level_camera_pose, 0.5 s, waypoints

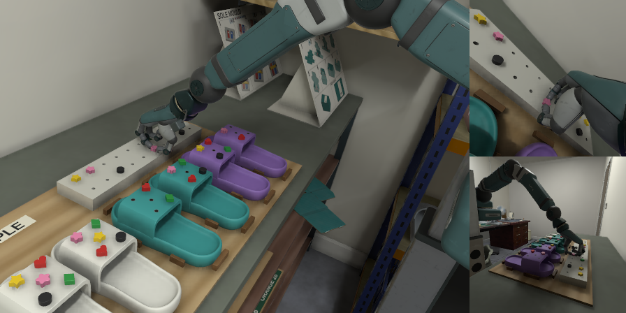R -111 485 814, 2 100 8, -88 -2 48, 5, tips 17 32 106, 18 61 107, 6 44 68. Base. Camera 518, 8 50 86, 99 -16 0
R472621453502600508412498548005t500500500i500500500m500500500 B500500500

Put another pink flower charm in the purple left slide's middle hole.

R482607452504599510412498547004t500501500i500498500m500500499
